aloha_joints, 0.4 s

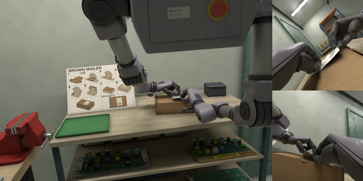R joints -15 -2 91 162 -27 -145, 488 -96 938, 87 31 -39, 46 -21 86, 0, tips 16 39 123, 21 49 124, 5 50 124, -12 43 56, -28 40 51. L joints 37 -11 45 73 -75 -99, 574 -83 928, 12 -68 -72, -2 73 -68, 0, tips 17 -49 120, 21 -59 126, 5 -57 125, -11 -40 67, -27 -38 60. Torso joints 556. Base. Camera -563 137 1268, 97 2 -25, 0 -100 -8
[0.647, -0.184, 0.793, 1.281, -1.316, -1.731, 0.00, 0.017, -0.049, 0.120, 0.021, -0.059, 0.126, 0.005, -0.057, 0.125, -0.011, -0.040, 0.067, -0.027, -0.038, 0.060, -0.254, -0.039, 1.584, 2.835, -0.465, -2.533, 0.00, 0.016, 0.039, 0.123, 0.021, 0.049, 0.124, 0.005, 0.050, 0.124, -0.012, 0.043, 0.056, -0.028, 0.040, 0.051, 0.556, 0.000, 0.000, 0.000]

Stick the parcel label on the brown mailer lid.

[0.642, -0.186, 0.777, 1.278, -1.307, -1.745, 0.29, 0.013, -0.013, 0.128, 0.021, -0.056, 0.125, 0.005, -0.056, 0.125, -0.011, -0.040, 0.067, -0.027, -0.038, 0.060, -0.257, -0.040, 1.596, 2.826, -0.454, -2.524, 0.00, 0.016, 0.040, 0.123, 0.021, 0.048, 0.124, 0.005, 0.049, 0.124, -0.012, 0.042, 0.056, -0.027, 0.039, 0.051, 0.555, 0.000, 0.000, 0.000]
